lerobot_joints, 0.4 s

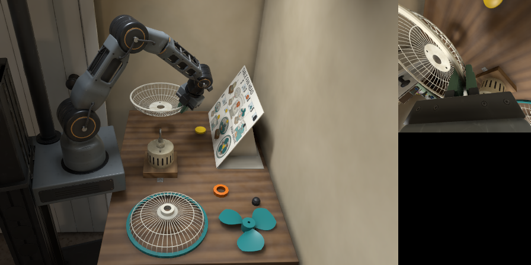R joints -13 30 102 28 63 -40, 460 173 176, -27 37 -89, 53 -71 -46, 9. Torso joints 543. Base. Camera 96 -1012 901, 29 77 -56, 95 -32 5
{"j1.pos": -12.8, "j2.pos": 30.1, "j3.pos": 101.6, "j4.pos": 28.4, "j5.pos": 63.1, "j6.pos": -40.0, "grip.pos": 10, "t1.pos": 542.7, "forward.pos": 0.0, "left.pos": 0.0, "turn_left.pos": 0.0}

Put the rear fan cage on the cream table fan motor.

{"j1.pos": -0.3, "j2.pos": 19.5, "j3.pos": 107.6, "j4.pos": 23.2, "j5.pos": 71.8, "j6.pos": -47.3, "grip.pos": 0, "t1.pos": 542.8, "forward.pos": 0.0, "left.pos": 0.0, "turn_left.pos": 0.0}
